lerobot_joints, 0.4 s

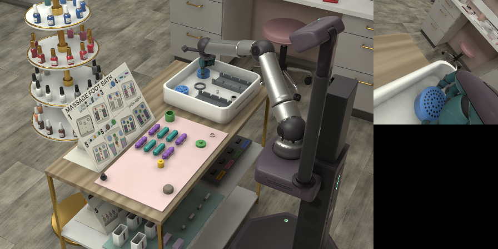R joints 38 54 25 57 -56 53 68, 665 -362 55, 0 2 -100, 39 -92 -1, 40, tips 16 11 124, 16 86 125, 6 45 63, -10 42 56, -22 41 51. Torso joints 549. Base. Camera -448 1700 1474, 41 -69 -60, -86 -51 0
{"j1.pos": 38.1, "j2.pos": 54.2, "j3.pos": 25.3, "j4.pos": 57.3, "j5.pos": -56.1, "j6.pos": 53.0, "j7.pos": 67.9, "grip.pos": 41, "thumb_x.pos": 16.0, "thumb_y.pos": 11.1, "thumb_z.pos": 124.4, "index_x.pos": 15.8, "index_y.pos": 86.2, "index_z.pos": 125.5, "middle_x.pos": 6.5, "middle_y.pos": 45.0, "middle_z.pos": 63.0, "ring_x.pos": -10.2, "ring_y.pos": 42.3, "ring_z.pos": 55.8, "little_x.pos": -21.8, "little_y.pos": 41.2, "little_z.pos": 51.0, "t1.pos": 548.9, "forward.pos": 0.0, "left.pos": 0.0, "turn_left.pos": 0.0}

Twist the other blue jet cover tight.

{"j1.pos": 26.1, "j2.pos": 67.2, "j3.pos": 15.9, "j4.pos": 29.5, "j5.pos": -51.7, "j6.pos": 84.9, "j7.pos": 93.0, "grip.pos": 26, "thumb_x.pos": 16.1, "thumb_y.pos": 28.8, "thumb_z.pos": 122.3, "index_x.pos": 16.0, "index_y.pos": 72.8, "index_z.pos": 125.4, "middle_x.pos": 6.5, "middle_y.pos": 44.5, "middle_z.pos": 63.1, "ring_x.pos": -10.2, "ring_y.pos": 42.8, "ring_z.pos": 55.3, "little_x.pos": -21.3, "little_y.pos": 41.1, "little_z.pos": 51.1, "t1.pos": 548.7, "forward.pos": 0.0, "left.pos": -0.1, "turn_left.pos": 0.0}
